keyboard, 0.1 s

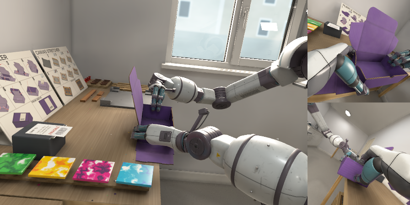R 45 319 973, -6 71 -70, -4 -70 -71, 23, tips 22 33 154, 30 77 154, 6 77 155. L 46 359 770, -5 52 85, 100 8 1, 119, tips 22 15 150, 31 -140 146, 7 -135 152. Base. Camera 1227, 3 28 96, 99 -10 0

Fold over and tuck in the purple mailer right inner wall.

R> r1 x13 thumb 0 2 -1 index 0 -2 -1 middle 0 -2 -1 L> x2
